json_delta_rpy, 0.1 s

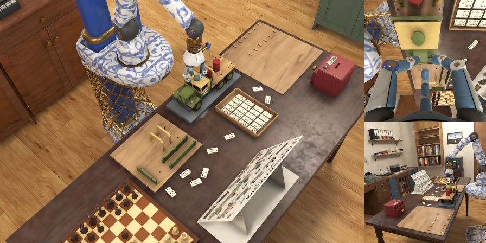R 403 39 203, 0 -9 -100, 84 -54 5, 28, tips 0 -22 146, 19 11 147, -19 11 146. Base. Camera 1156 -804 1398, -42 42 -80, 76 65 -6

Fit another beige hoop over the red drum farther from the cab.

{"arm": {"position": {"x": 2.6, "y": -29.1, "z": -5.1}, "rotation": {"roll": 0.0, "pitch": 0.0, "yaw": 0.2}}}
